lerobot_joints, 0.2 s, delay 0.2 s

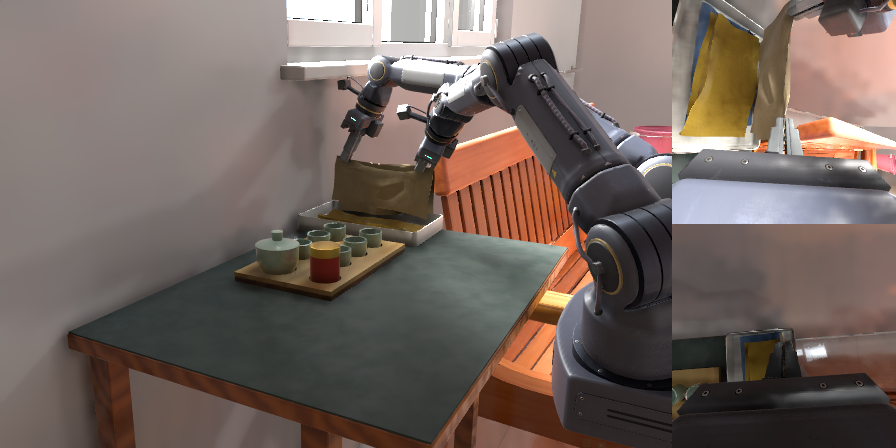R joints 6 59 -4 23 -12 68 -10, 758 -341 156, 45 0 -89, 0 -100 0, 2. L joints -47 67 3 52 -30 30 75, 564 -335 151, 51 -52 -68, 0 -79 61, 2. Torso joints 383. Base. Camera 31 1024 411, 47 -84 -27, -87 -49 0
{"right_j1.pos": 5.6, "right_j2.pos": 58.7, "right_j3.pos": -3.9, "right_j4.pos": 23.4, "right_j5.pos": -12.2, "right_j6.pos": 68.4, "right_j7.pos": -10.1, "right_grip.pos": 2, "left_j1.pos": -47.3, "left_j2.pos": 67.1, "left_j3.pos": 2.9, "left_j4.pos": 52.2, "left_j5.pos": -29.8, "left_j6.pos": 30.4, "left_j7.pos": 74.6, "left_grip.pos": 2, "t1.pos": 383.3, "forward.pos": 0.0, "left.pos": 0.0, "turn_left.pos": 0.0}

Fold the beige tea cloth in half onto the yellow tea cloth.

{"right_j1.pos": 5.2, "right_j2.pos": 57.1, "right_j3.pos": -4.5, "right_j4.pos": 31.4, "right_j5.pos": -12.8, "right_j6.pos": 61.8, "right_j7.pos": -8.7, "right_grip.pos": 2, "left_j1.pos": -47.1, "left_j2.pos": 67.8, "left_j3.pos": 1.4, "left_j4.pos": 55.0, "left_j5.pos": -30.4, "left_j6.pos": 27.7, "left_j7.pos": 75.3, "left_grip.pos": 0, "t1.pos": 383.4, "forward.pos": 0.0, "left.pos": 0.0, "turn_left.pos": 0.0}
